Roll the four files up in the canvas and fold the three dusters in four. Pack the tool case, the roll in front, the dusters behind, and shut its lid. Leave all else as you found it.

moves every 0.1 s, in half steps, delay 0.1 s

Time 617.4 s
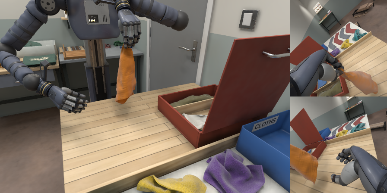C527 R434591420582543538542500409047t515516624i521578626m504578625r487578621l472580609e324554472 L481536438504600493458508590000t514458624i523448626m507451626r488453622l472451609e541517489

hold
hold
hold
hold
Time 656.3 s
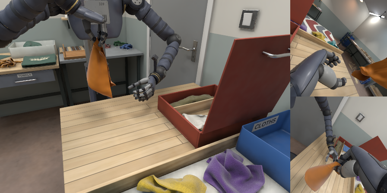C527 R454532426506599511589489545000t515542624i522551626m505549627r487547622l472549609e364525420 L486586435411517458457500590048t515485624i521421626m504422625r488421622l473420609e544552546

L467504485496500507500
L458504480495500509500e465536486
L455504478495500509500e461538484
L455504478496500507500
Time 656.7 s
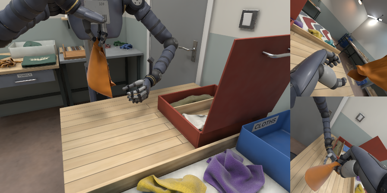C527 R454532426506599511589489545000t515542624i522551626m505549627r487547622l472549609e364525420 L478587431410510457457500590048t515485624i521421626m504422625r488421622l473420609e538559543

L455502478499500506500
L455500478500500504500
L455498478
L456498481
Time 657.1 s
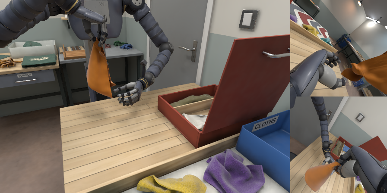C527 R454532426506599511589489545000t515542624i522551626m505549627r487547622l472549609e364525420 L467587425410507458458500591048t515485624i521421626m504422625r488421622l473420609e531564538

L464498483
L474498489
L487500495
hold
